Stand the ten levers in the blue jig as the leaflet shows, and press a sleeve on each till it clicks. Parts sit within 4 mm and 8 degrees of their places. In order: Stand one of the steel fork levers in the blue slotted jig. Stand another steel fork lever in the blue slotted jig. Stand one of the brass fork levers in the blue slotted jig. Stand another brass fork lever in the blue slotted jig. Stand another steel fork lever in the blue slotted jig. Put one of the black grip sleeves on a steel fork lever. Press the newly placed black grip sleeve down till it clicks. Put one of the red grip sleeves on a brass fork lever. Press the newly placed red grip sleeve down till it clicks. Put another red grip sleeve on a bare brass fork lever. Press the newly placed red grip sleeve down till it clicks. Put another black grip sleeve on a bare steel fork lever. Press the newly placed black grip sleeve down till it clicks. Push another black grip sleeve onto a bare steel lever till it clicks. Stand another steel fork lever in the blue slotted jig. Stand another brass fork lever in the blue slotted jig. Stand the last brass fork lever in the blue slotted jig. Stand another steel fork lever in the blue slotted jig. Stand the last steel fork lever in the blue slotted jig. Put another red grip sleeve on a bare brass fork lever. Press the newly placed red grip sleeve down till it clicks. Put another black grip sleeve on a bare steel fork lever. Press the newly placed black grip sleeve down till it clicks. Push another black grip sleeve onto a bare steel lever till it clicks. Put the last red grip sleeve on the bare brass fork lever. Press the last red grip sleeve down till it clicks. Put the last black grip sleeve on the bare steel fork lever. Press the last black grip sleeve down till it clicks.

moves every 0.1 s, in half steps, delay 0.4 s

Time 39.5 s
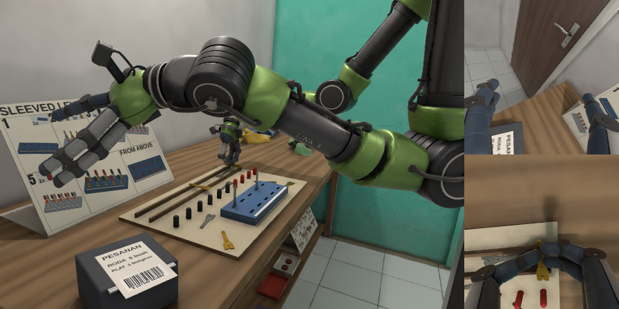C515 R498584523500600500547500588000t500491629i512507631m488508630e576518488 L440526357416550481462468587126t500575645i512426647m488426647e575532363

R502472500
hold
hold
hold
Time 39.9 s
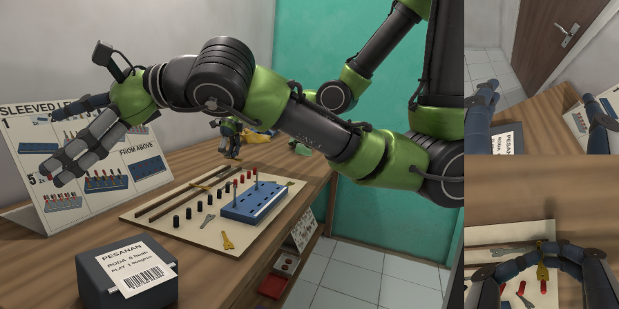C515 R498578523500600500547500588000t500491629i512507631m488508630e577519488 L440526357416550481462468587126t500575645i512426647m488426647e575532363

hold
R500488498503500505500
R501476496508502510500
R502468490512504514500
R504468480517508517500
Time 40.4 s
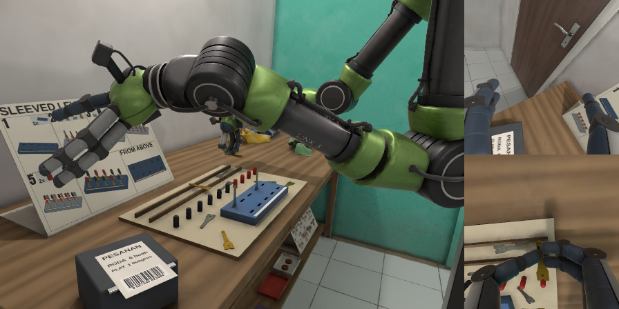C515 R498576523500600500547500588000t500491629i512507631m488508630e577519488 L440526357416550481462468587126t500575645i512426647m488426647e575532363

R503470462522510524500
R505474440529512532500
R507478418537516541500
R510482402542518548500
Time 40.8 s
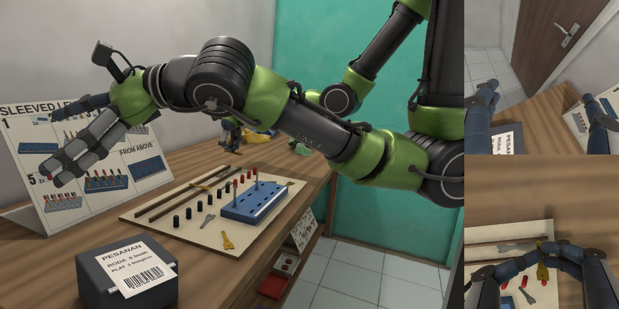C515 R498572523495600505549498587000t500491629i512507631m488508630e579521486 L440526357416550481462468587126t500575645i512426647m488426647e575532363

R513486397541518552500
R517488397541516554500
R518488402539512556500
R521490404534508557500
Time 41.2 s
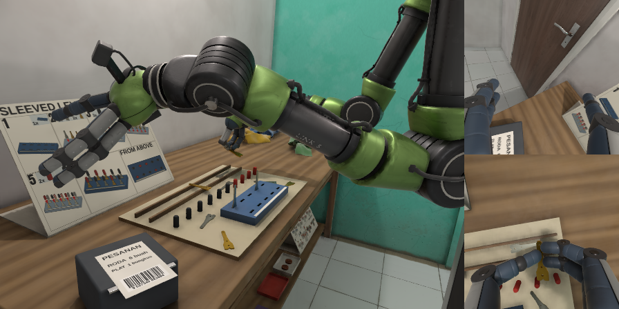C515 R498568513478595523556493583000t500491629i512507631m488508630e591528475 L440526357416550481462468587126t500575645i512426647m488426647e575532363

R525488409532504559500
R526486411530498558500
R530484412528494558500
R532482414526490558500
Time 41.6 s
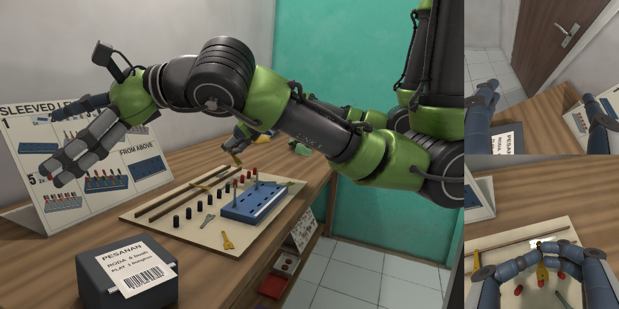C515 R499566497455577546565493575000t500491629i512507631m488508630e615533460 L440526357416550481462468587126t500575645i512426647m488426647e575532363

R530486422521488551500i500496498m500498499
R527488432519486542500
R524492443516488535500
R529494440514486535500
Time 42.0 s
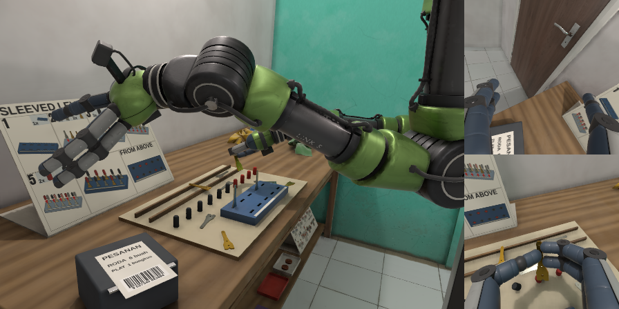C515 R503563482434550557566502575000t500491629i512507631m488508630e635531457 L440526357416550481462468587126t500575645i512426647m488426647e575532363

R536494425513480541500
R542498412511474543500
R540504416509472538500
R531510432507476528500
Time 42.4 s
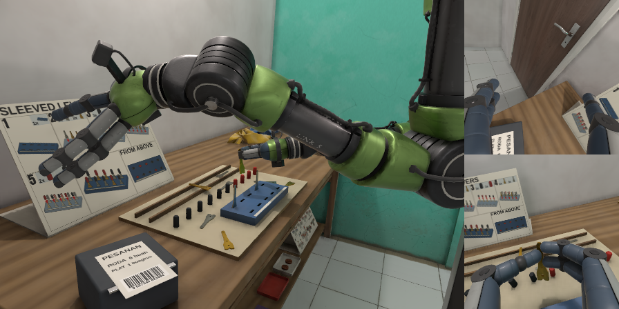C515 R507561472421526556559509580000t500491629i512507631m488508630e645529461 L440526357416550481462468587126t500575645i512426647m488426647e575532363

R518518457505484517500
R509522475
R502522490501496504500
R501522496502498502500
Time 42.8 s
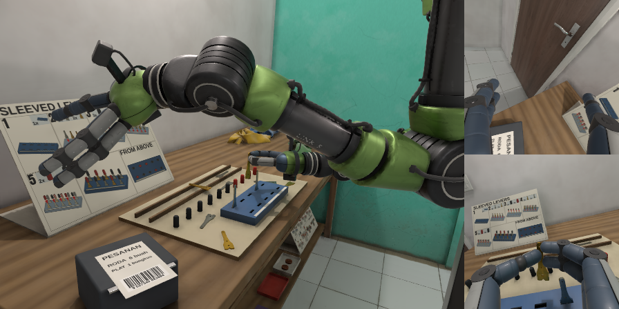C515 R512560459411504546546515588000t500491629i512507631m488508630e648527466 L440526357416550481462468587126t500575645i512426647m488426647e575532363

R498520500
R498516500500500498500
R500510500t500506496
hold
